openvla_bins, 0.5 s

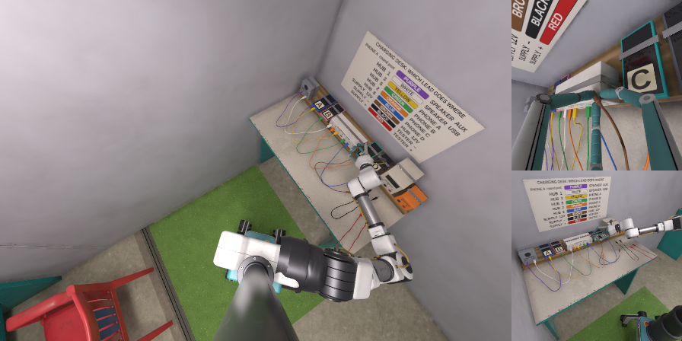R 577 -133 1158, 19 -59 78, -12 78 62, 12, tips 0 -12 200, 12 6 199, -11 5 199. Base. Camera 1141, -1 -36 -93

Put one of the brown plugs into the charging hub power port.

128 127 128 153 133 126 0 128 126 129 125 127 128 128 129 128 128 128 128
